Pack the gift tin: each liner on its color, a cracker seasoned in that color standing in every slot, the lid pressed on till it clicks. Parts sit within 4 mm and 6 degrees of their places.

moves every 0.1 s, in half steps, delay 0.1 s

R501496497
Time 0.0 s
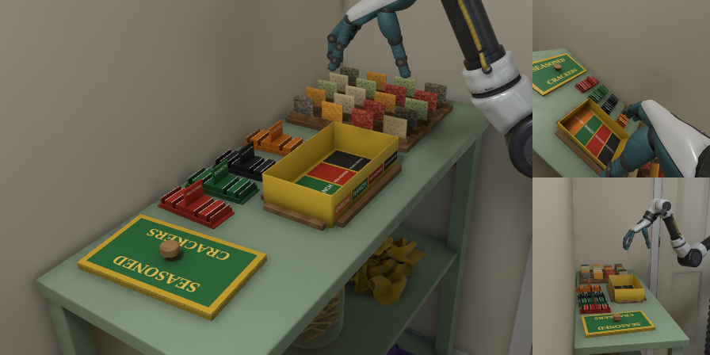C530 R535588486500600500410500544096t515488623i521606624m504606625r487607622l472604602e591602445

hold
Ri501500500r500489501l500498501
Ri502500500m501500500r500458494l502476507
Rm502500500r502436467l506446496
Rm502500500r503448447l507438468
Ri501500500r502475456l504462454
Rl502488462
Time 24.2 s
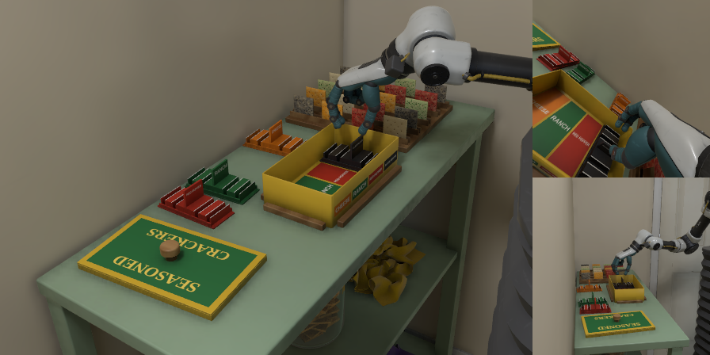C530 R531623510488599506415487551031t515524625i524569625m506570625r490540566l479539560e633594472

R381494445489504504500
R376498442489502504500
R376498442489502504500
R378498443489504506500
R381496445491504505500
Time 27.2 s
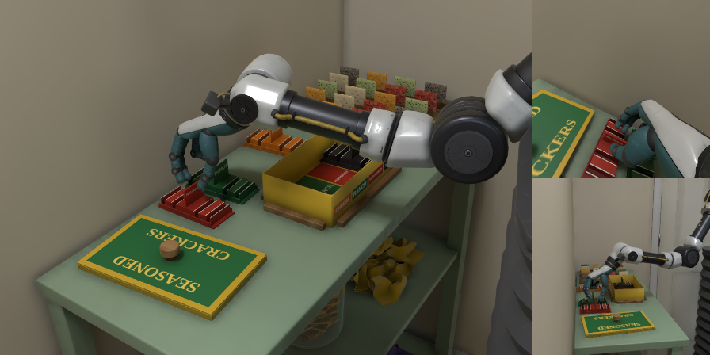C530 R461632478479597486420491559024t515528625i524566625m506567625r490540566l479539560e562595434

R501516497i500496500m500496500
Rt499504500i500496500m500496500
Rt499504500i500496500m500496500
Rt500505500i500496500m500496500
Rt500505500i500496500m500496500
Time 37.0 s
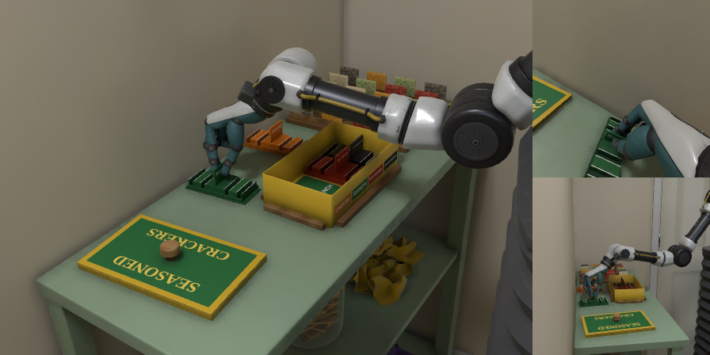C530 R472635495480597484416491554002t515535625i524551626m506552625r490540566l478540559e570597448

Rt508549469i493477488m498482487
R501494497t510551464i493476486m498479485r500500497l501500497
R501478497t510550465i494475485r500500497
R503456497t510549466l500500498
R508432497i492474485m498478485r500500497l500500498
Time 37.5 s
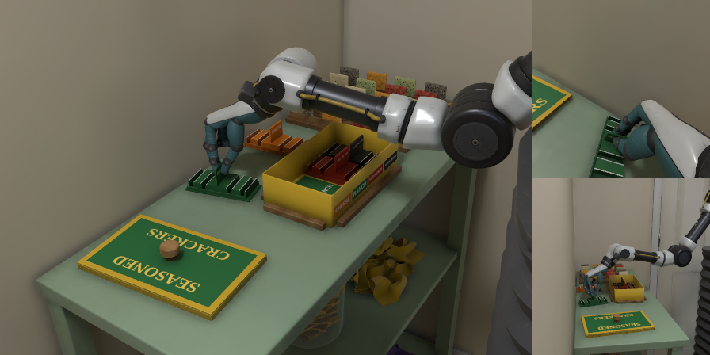C530 R472635495480597484416491554000t514539624i524549625m506552624r490540562l479540556e570597448

R519420494l500501498
R539420491500502500500
R563430488500504500500r500501497l500501498
R590450485
R608470481500504500500
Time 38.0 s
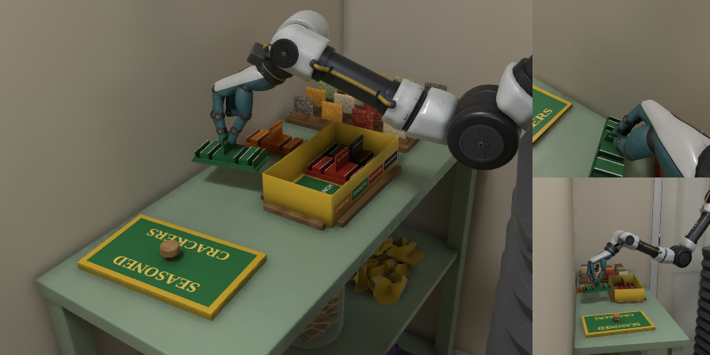C530 R478619494479597485417491555000t514539624i524550626m506552624r490540559l479541553e574599449

R621488479499504498500i491474485r500501498l500501498
R623496478499504498500
R621498479499504498500
R612500482500504500500r499502499
R587504484
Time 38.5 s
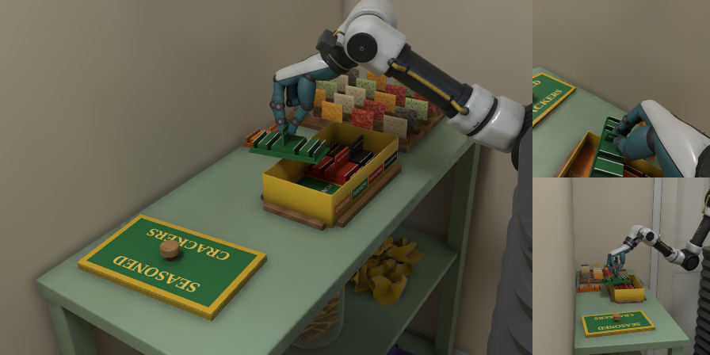C530 R505615490479597486419491558000t514539624i524550625m506552624r490542556l478542551e600607452

R559510487
R529508492
hold
hold
hold
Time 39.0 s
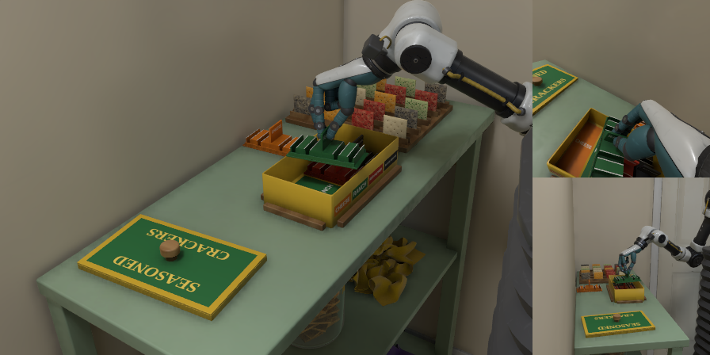C530 R519617488478597486420490559000t514539624i524550625m506552624r490543555l478542551e618606456

hold
hold
R497498499
hold
hold
R499498498
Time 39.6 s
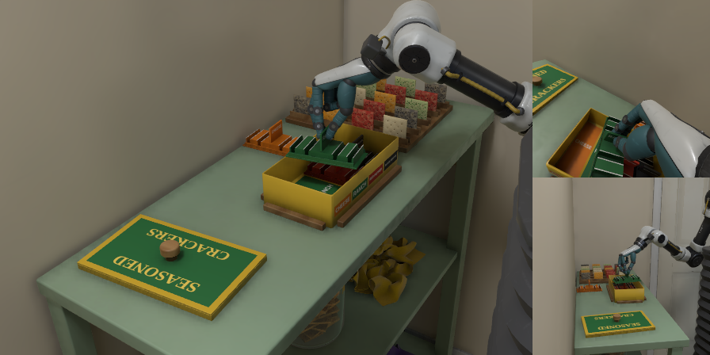C530 R518617488478597486420491559000t514539624i524550625m506552624r490543555l478542551e617606456

hold
hold
R499498498500504500500
R499500498500510500500t511548466i490474485
R497502497501516502500
R497504497501518502500
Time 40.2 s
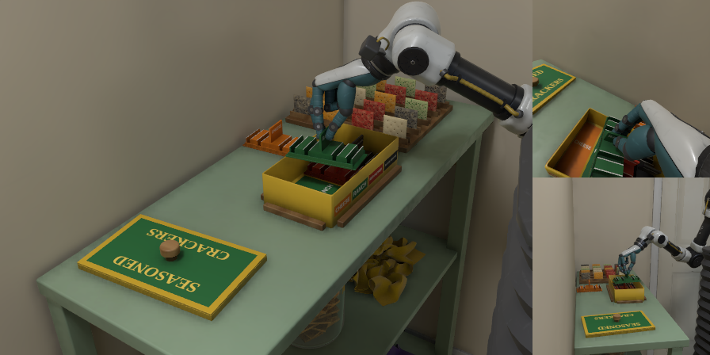C530 R518617488478597486422491562000t515539624i524550625m506552624r490543555l478542551e617607454

R497504499501518502500
R499504498500514500500
R499514498500508500500
R499526498
R499544498
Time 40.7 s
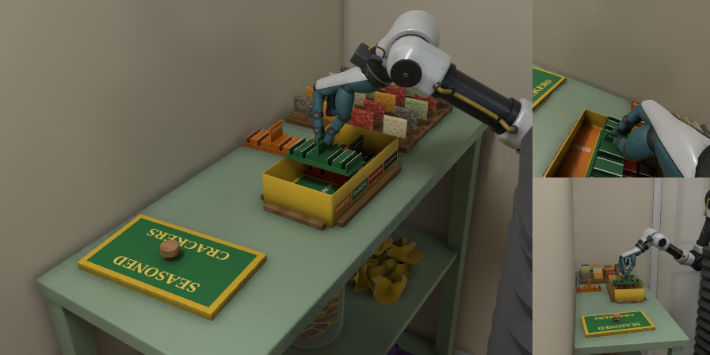C530 R518620488475596489429490570000t515539624i524550626m506552624r490543555l478542551e614609447

R499554496
R498554494
R499546496
R499536498
R503526501i490473484
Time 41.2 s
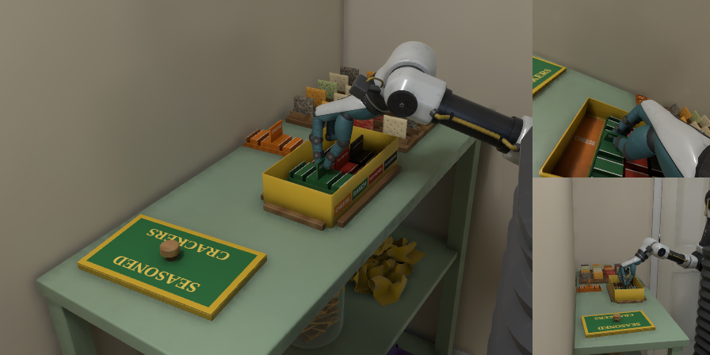C530 R518632488476596489429490570000t515539624i524550626m506552624r490543555l478542551e616610442

R502512499
R500502500
R499498498
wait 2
Rt505528487i495485493m499488493
Rt500499500i500499500m500499500
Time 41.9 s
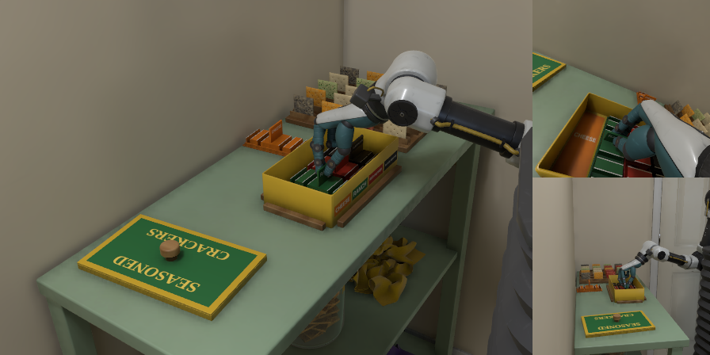C530 R518635488475596489429490570000t515539624i524550626m506552624r490543555l478542551e617610442

Rt500498500i500502500m500502500
Rt501496500i500504500m501504500
Rt501492500i500513500m501511500r500499502l500499501
Rt500484500i500522499m501518501r501496504l501497503
Rt500489500i500517499m500513501r500499505l500499504
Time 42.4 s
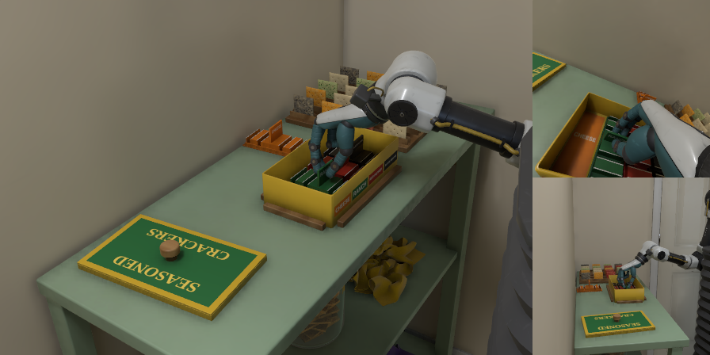C530 R518635488476596489429490570013t515532624i524558626m506560624r490543556l478541551e617610442

Rt500495500i500508499r500499503l501499503
Rr500500506l501500506
Ri500499501
R499488498r500499505
R499472498r500500502
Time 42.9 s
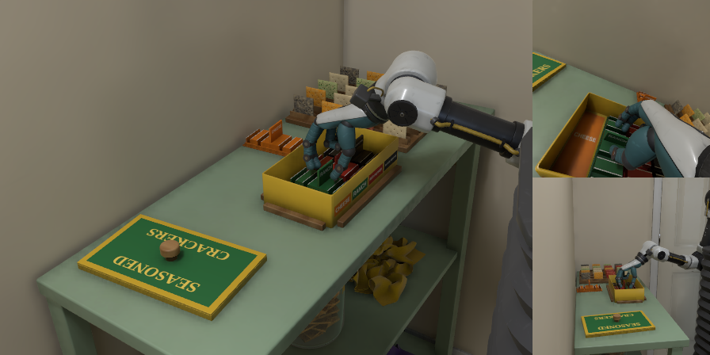C530 R518635488475596489429490570032t515524624i524570625m506570625r490540565l479539559e617610442

R496448506
R489430518498496501500
R477432545495492504500
R465456579491488505500
R453480606491486505500
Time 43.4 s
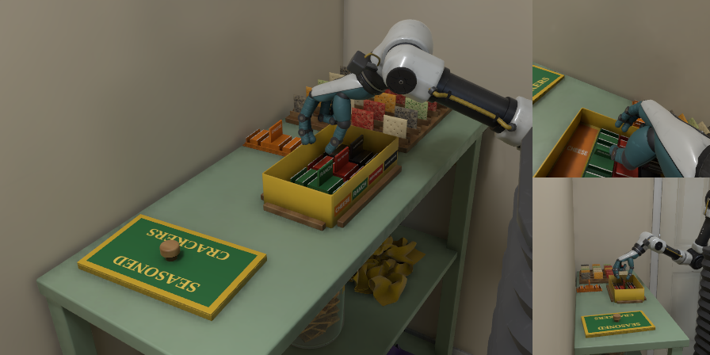C530 R516623494474596486427490568032t515524624i524570626m506570625r490540566l479540559e615608451

R448492618491484505500
R448496618492484507500
R448496618492486507500
R450504611492486507500
R455516601492488507500
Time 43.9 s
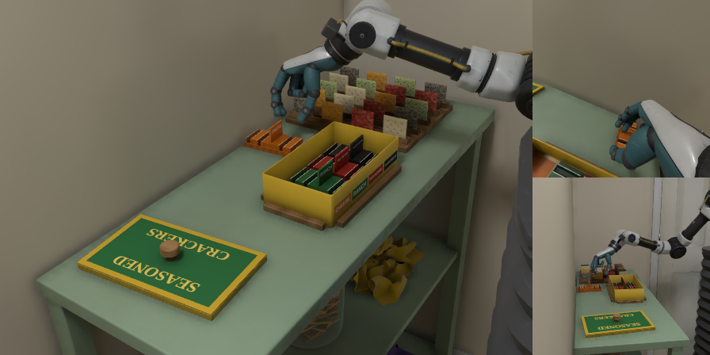C530 R505621519473593476420492560031t515524624i524570626m506570625r490540566l479540559e605595475

R466530576494490506500
R481538544497494503500
R492536513501496502500
R500520500
hold
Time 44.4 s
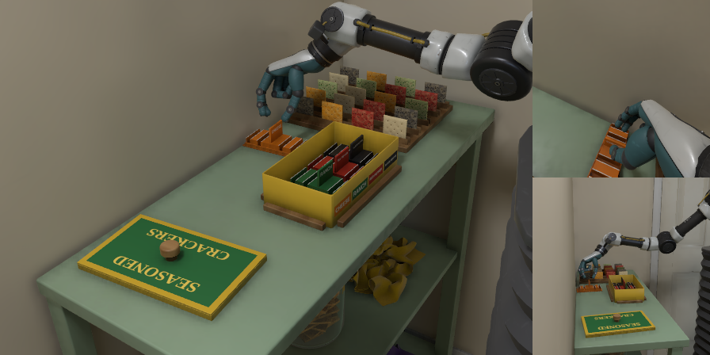C530 R498629535472591470416492554031t515524624i524570626m506570625r490540566l479540559e590586481

hold
hold
R499498496
hold
R501502496t500504500i500494500m500495500
R501514496
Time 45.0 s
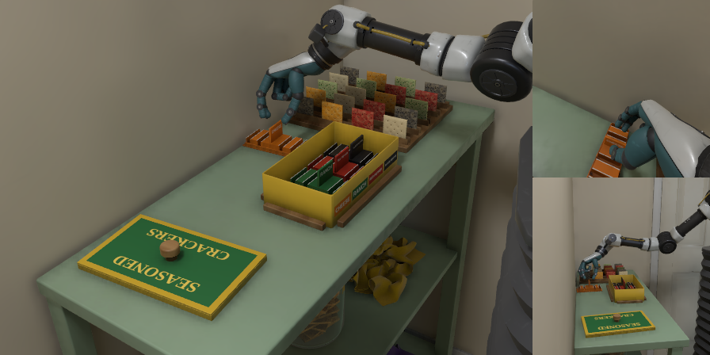C530 R497629535472591470416491554031t515524624i524570626m506570625r490540566l479540559e589587480

R501524496t500504500i500493500m500495500
R501528496t500504500i500493499m500495500
R501522496i500493500m500495500
Rt500504500i500494500m500495500
R501500497t500504500i500495500m500495500
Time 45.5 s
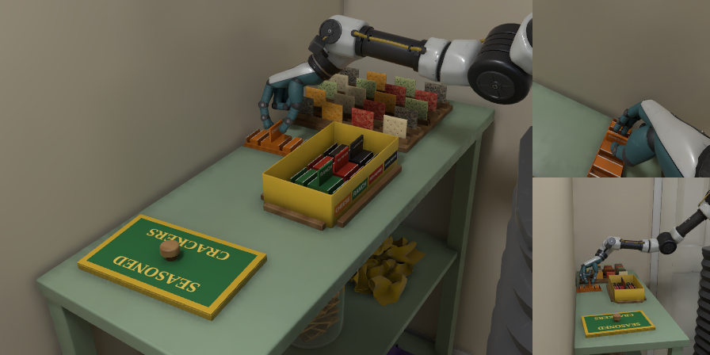C530 R497635534472591470416492554017t515529624i524560625m506562625r490540566l479540559e588587479

Rt500504500i500494500m501495500
Rt500504500i500494500m500495500
Rt500504500m500495500
Rt499504500i499497499m500495500
Rt500506498i498495498m500497498
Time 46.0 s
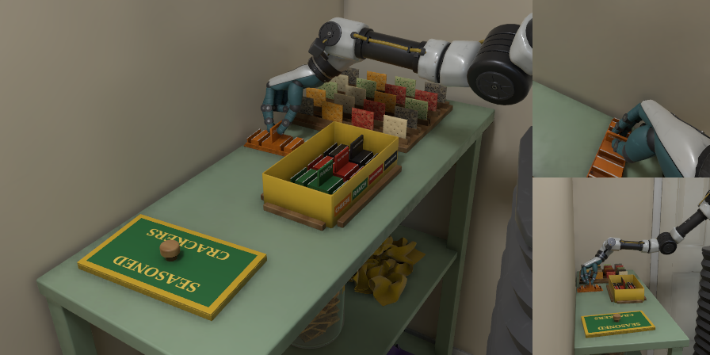C530 R497636534472591470416491554004t516535624i524552626m506555626r490540566l479540559e588587479

Rt503526489i496485494m499489493r500500498l500500498
Rt506542475i493477488m498481487r500500497
Rt508546468i491474485m498478485l500500497
Ri490476486r500500497
Rt509546469i490474485m498476484r500500497l501501498
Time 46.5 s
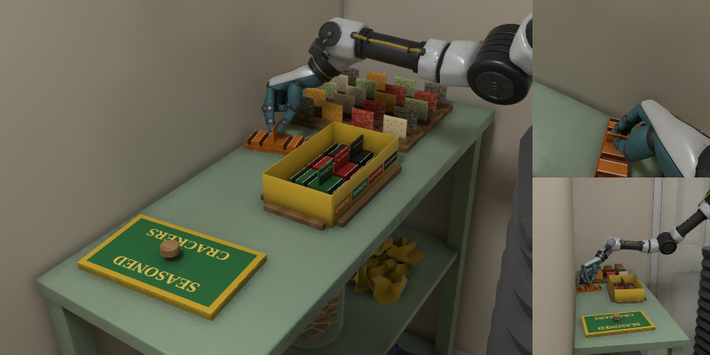C530 R497636534472591470416491554000t514539623i525549625m506552624r490540563l479540557e588587479

Rt509545469l501501498
R501488497r500500497l500501498
R501470497
R503446495r500501497l500500498
R504426488
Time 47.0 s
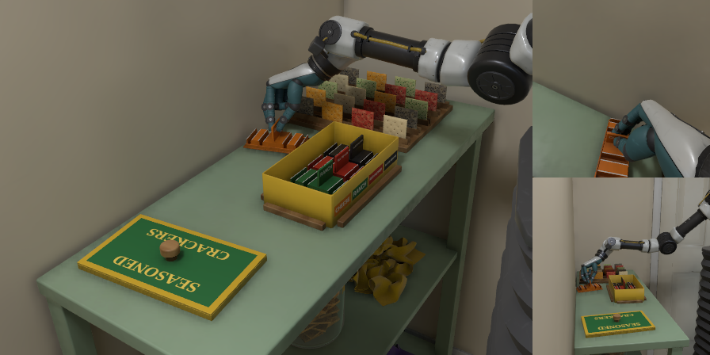C530 R497634534472591470416491554000t514539623i524549625m506552624r490540559l479541554e588587479

R507420470t510545469l500501498
R512422448500502500500i490473484r499501498l500501498
R517436423
R522458400498504501500
R525478384r500502499
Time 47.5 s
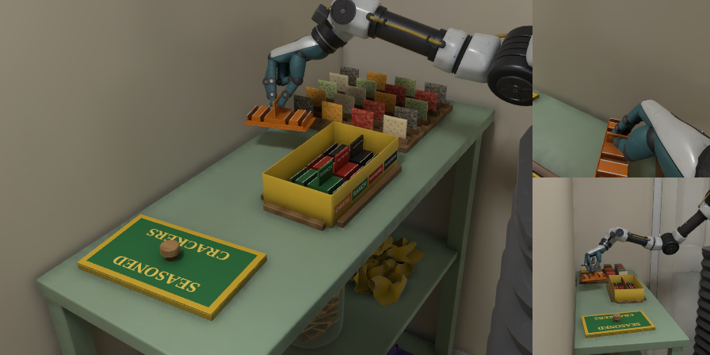C530 R499618526471591471417491555000t514539623i524549625m506552624r490542556l478542551e598590480

R527492377498504501500
R524494376
R524496376500502500500
R525496378500502500500
R526498380
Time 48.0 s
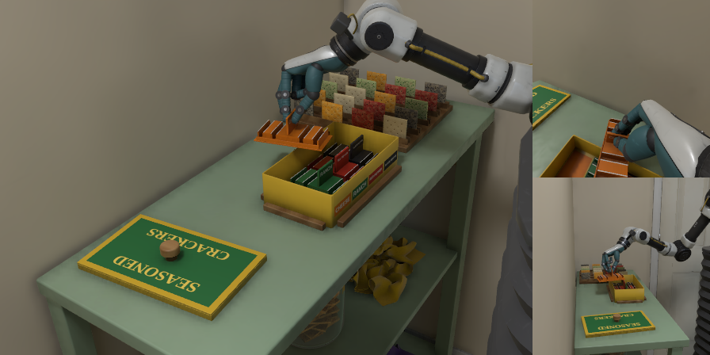C530 R505615499470591471418491557000t514539623i524549625m506552624r490543555l478542551e610600468

R521500396500502500500
R514506422
R509508451
hold
hold
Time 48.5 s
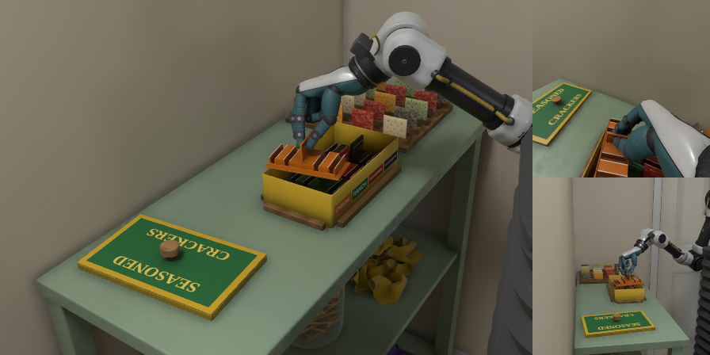C530 R510616477469591472420491559000t514539623i524549625m506552624r490543555l478542551e611609447

hold
hold
hold
hold
R498496494
R498496494
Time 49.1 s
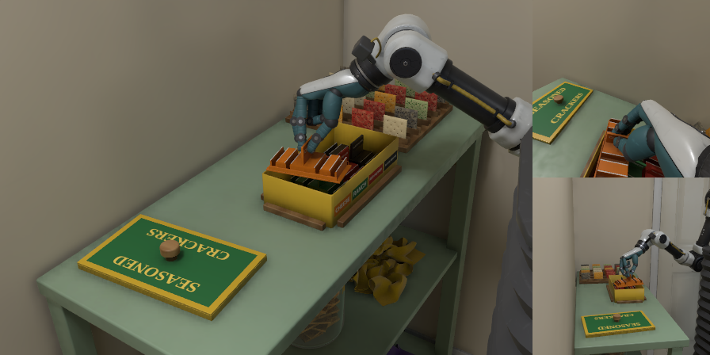C530 R510617476469591472419491558000t514539623i524549625m506552624r490543555l478542551e611610446

hold
hold
hold
R499500498500506500500
R500502500498512501500
R500506500499520503500t511545468i490472483m498477484
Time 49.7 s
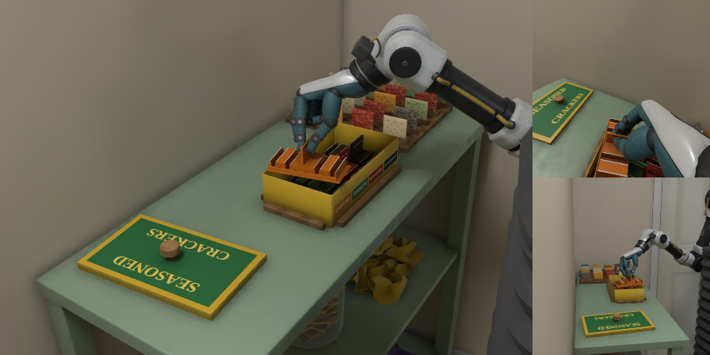C530 R510616476469591472420491559000t514539623i524549625m506552624r490543555l478542551e610610445

R500506500499522503500
R499506498499522503500
R500506500501516502500
R499516498500510500500
R499528498
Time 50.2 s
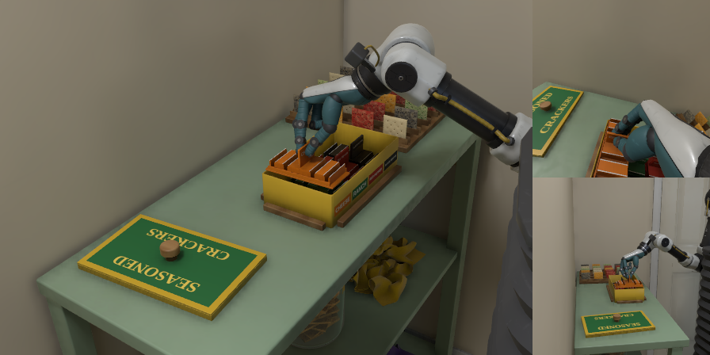C530 R510618477463590476430490571000t515539623i524550625m506552624r490543555l478542551e609612437

R498544494
R498554494
R498556494
R499546496
R499534498
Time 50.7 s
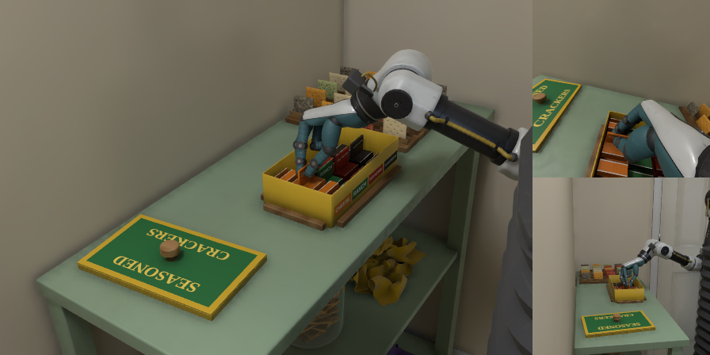C530 R509629476463590477432491572000t515539623i524550625m506552624r490543555l478542551e611612432

R500526500
R502514499
hold
hold
R499498498
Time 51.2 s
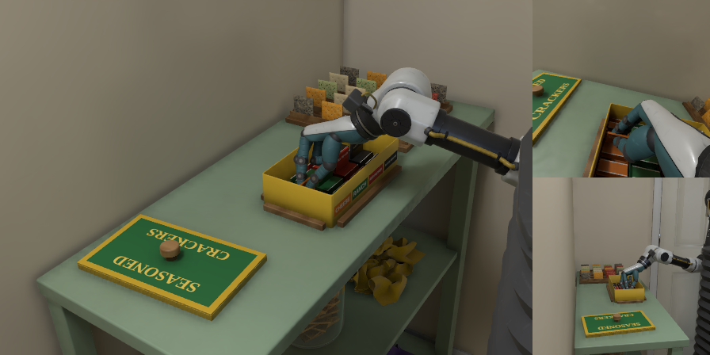C530 R510635476463590477432490572000t515539623i524550625m506552624r490543555l478542551e613612432

hold
hold
hold
R498500501
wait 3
R499500498500500500500t506526488i495485493m499487493
Rt499500500i500499500m500499500
Rt500498500i500502500m501502500
Rt501497500i500504500m502504500
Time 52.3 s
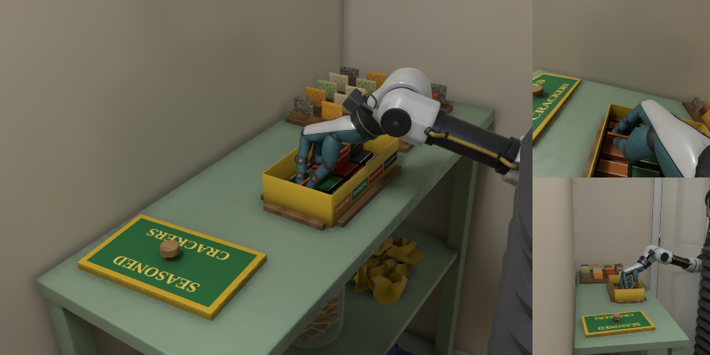C530 R509635476463590477432490572000t514538623i524550626m504552625r490543555l478542551e613612432

Rt501491500i500513500m501511500r500499502l500499501
Rt501487500i500517499m500514500r500496503l501497503
Rt500492500i499514499m500510500r500499505l501498505
Rt500498501i499506500m500504501r500499504l500499503
Ri500500501r500500507l500500502
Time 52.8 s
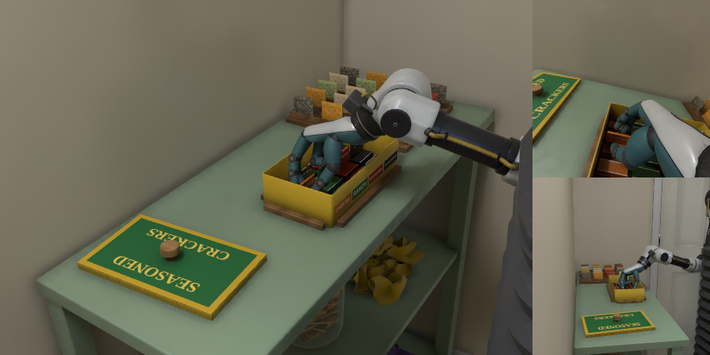C530 R510635476463590477432491572026t515526623i524566625m506566625r490540559l479539554e613612432

Rm500499500r500499505l500500502
R499488498i500499500r500500504
R499476498
R499458498r500500501l500500502
R499442498
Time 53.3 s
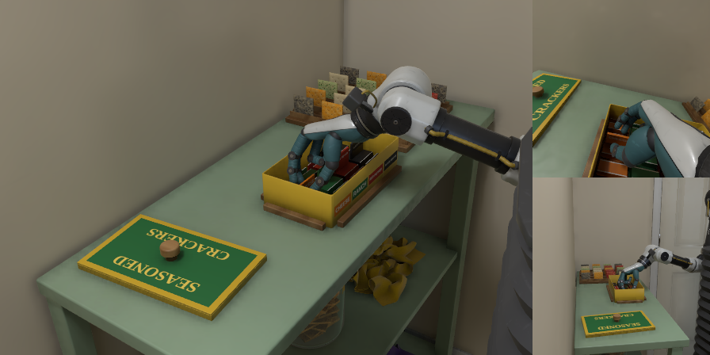C530 R509634476463590477432490572024t515527625i524566626m506566625r490541565l478539557e612612432

R499438498
R499446498l501500501
R499464498
R499480498
hold
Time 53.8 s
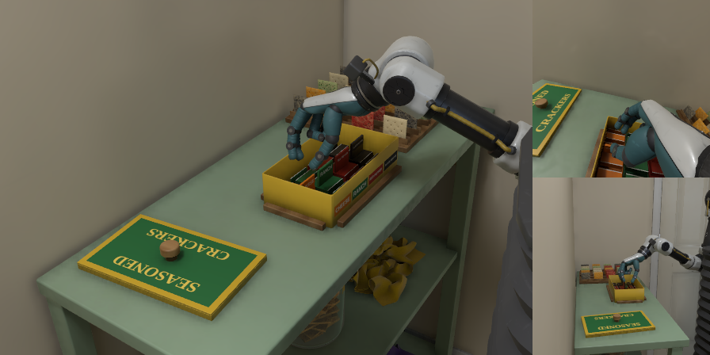C530 R509622476463590477432490572024t515527625i524566625m506566625r490540566l479539559e609612434

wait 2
Rt500499500i500502500
Rt500491501i499512502m499493496
Rt499477502i496525502m499479476
Rt500467500i495533499m500478460
Rt500470497i494527496m501487458
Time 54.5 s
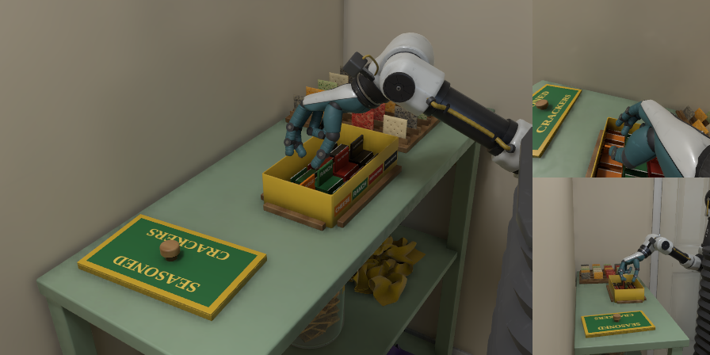C530 R509621476463590477432490572035t515518626i523579628m505557618r490540566l479539559e609612435

Ri495515496m501498477
Rm500499491
Rt500497499m500500495
Rm500500496
hold
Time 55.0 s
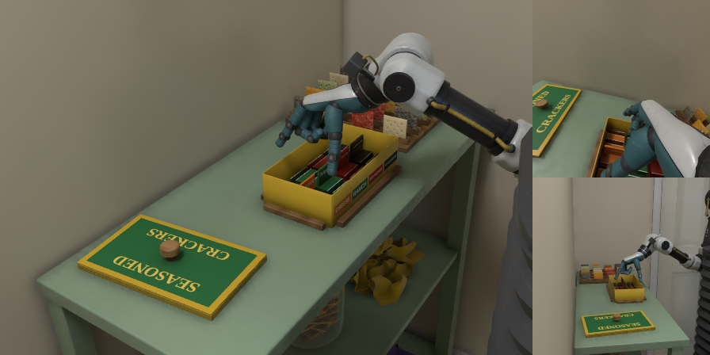C530 R510621476463590477432490572071t515489623i516605624m506543577r490540566l479539559e609612435

R506498504500502500500t500517502i499489502
R516496518500504500500
R533496537500516500500t500514501i500487501
R553496558499532498500t500509500i500489500
R568498572499550496500t500510499i500490499
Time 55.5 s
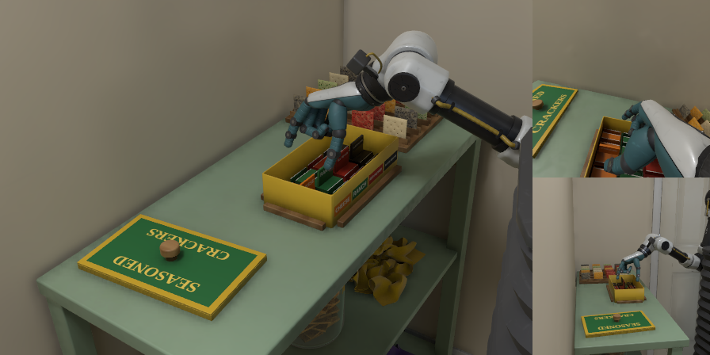C530 R512621480462590478434490575050t515504625i515594626m506543574r490540566l479539559e613611439

R578498582498560494500t500511500i500490500
R578498584498566494500t500510500i500489500
R579496588500568494500t500510500i500488500
R578496588500568494500t500509500i500488500
R578496588500568494500t500509500i500487500
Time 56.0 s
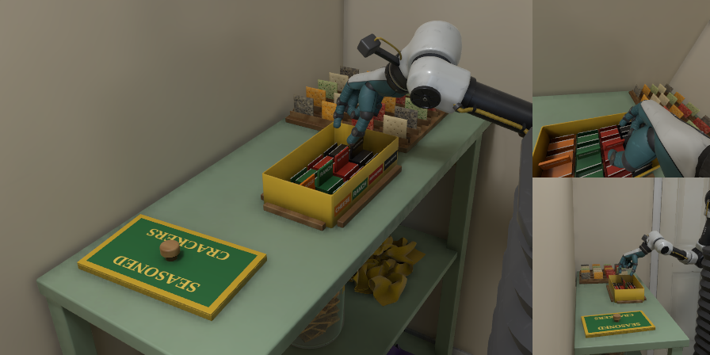C530 R528621498459591493470494595029t515517625i515578626m506543574r490540566l479539559e626607450

R578498590498570494500t500510500i500488500
R578498590498570494500t501504499i501494499
R578498590497568492500t502522493i504478492m500500498r500500498l500500499
R578496588497568492500t500505498i501494498m500501500r499500500l500500501
R574500585498566494500t502520493i503480492m500500498r500500498l500500499
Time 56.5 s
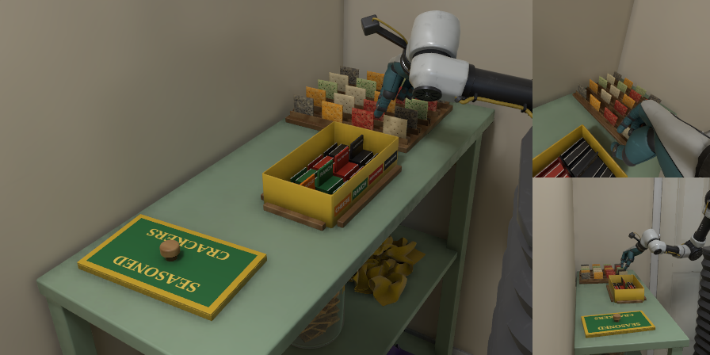C530 R549621522466593515530495595004t516532623i517559624m506543574r490540566l479539559e632599465

R568506579500558494500t499493503i498510504m500500501r500500501l500500501
R552518561501542496500t501507498i501495498m500500499r500500499l500500499
R530532534499526496500t499492503i498510504m500500501r500500501l500500501
R510540511t499494502m500500501
R502540499
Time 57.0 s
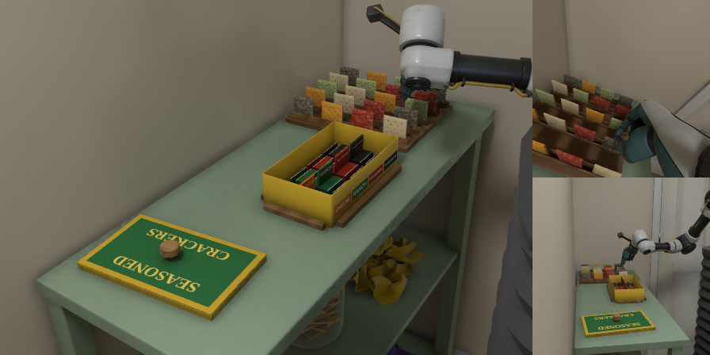C530 R564624539478594526565495575000t516539622i517553623m506544573r490540565l479539559e631592475

R499528498502500499500
Ri500501500
hold
hold
hold
Rt500505500i500494500
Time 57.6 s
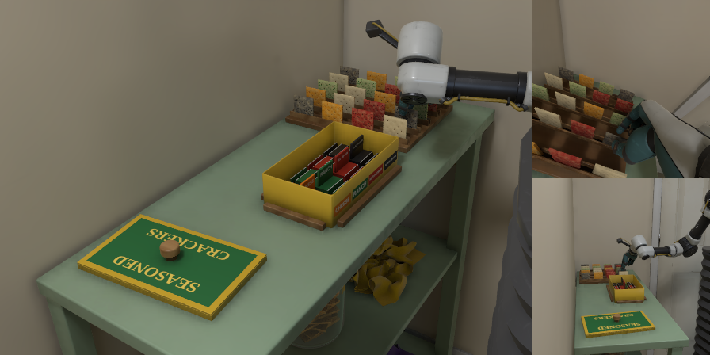C530 R564631540479594526567494574005t515532624i516561626m506544575r490540566l479539560e629595471

R499498496
Rt500505500i501494500
Rt500505500i501494499
R497494499t500503500i500497500
R497478499t501504498i501495498m500500499
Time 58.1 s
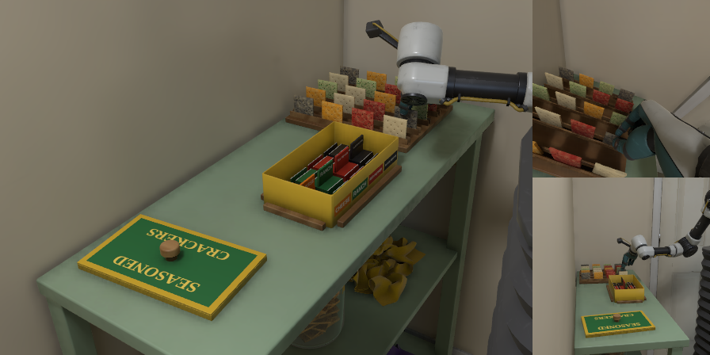C530 R564631539479594526566494574000t515537625i516555626m506544574r490540566l479539560e629596471

R497460499500496500500t501508497i502490496m500500497r500500497l500500498
R497442497501484497500t501511496i502487495l501500497
R494438494503472497500i502489496m500500497r500500497
R487442492505462496500t501512496m500500497r500500497l501501497
R481452487505458496500m500500497r500500497
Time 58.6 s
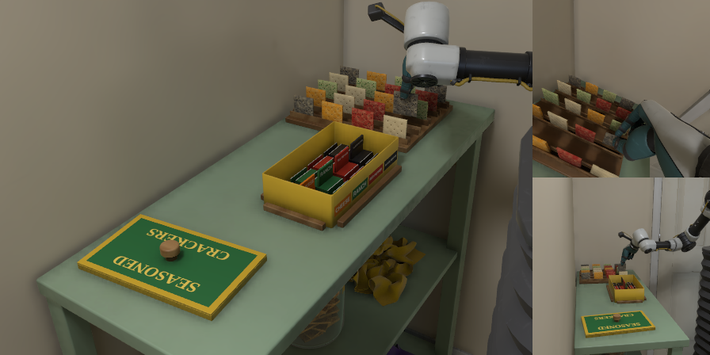C530 R563621539477594525557493582000t515537624i517553626m506544571r490540563l479539557e634589477

R473462483503456495500m500500497l500500498
R468470479503456495500m500500497r500500497l500500498
R461476477503456497500
R458482476505458496500m500500497r500501497l500501498
R456488476505458496500
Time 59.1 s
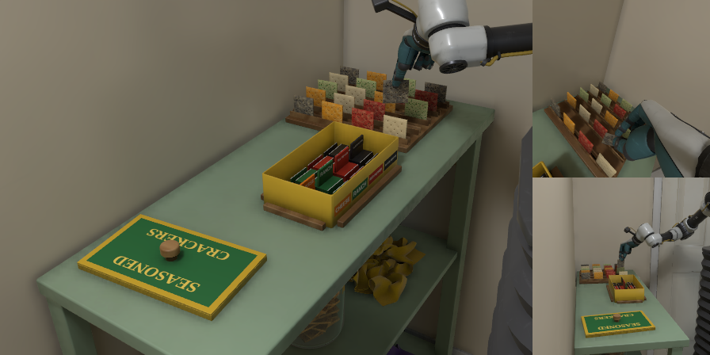C530 R557613535472594519524488596000t515538624i517553626m506544567r490540559l479540553e643574487

R456494476503458497500t502511496m500500497l500501498
R456496475503456497500m500501498r500501499
R456498475505458496500
R456500475505458496500
R456498476505458496500r499501499l500501499
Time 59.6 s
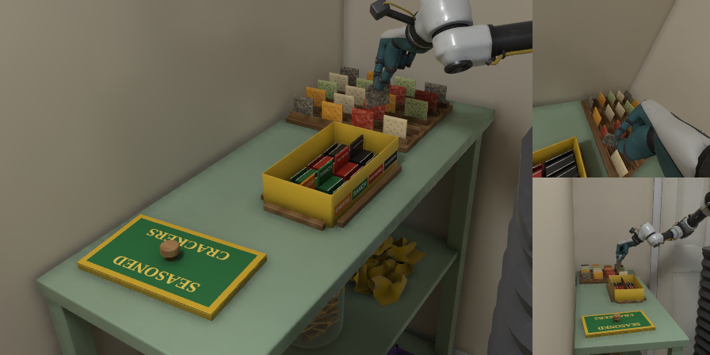C530 R547612529470595512490484598000t515538624i517553626m506545563r490542557l478541551e644572487

R456496476503456497500
R456498475503456497500
R456498475503458497500
R456498475505458496500
R456496476505458496500
